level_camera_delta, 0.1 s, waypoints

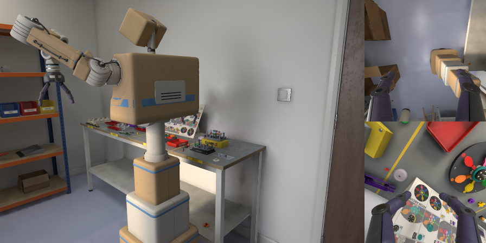R 50 359 1838, 0 98 20, -100 -2 9, 59, tips 0 -38 146, 0 38 146. L -623 120 1164, 0 100 0, 70 0 72, 126, tips 0 75 146, 0 -74 147. Base. Camera 501, 0 19 98, 100 1 0

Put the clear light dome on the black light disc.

R570490500501481491501t500500500i500500500 L500500500500500500500 B500500500
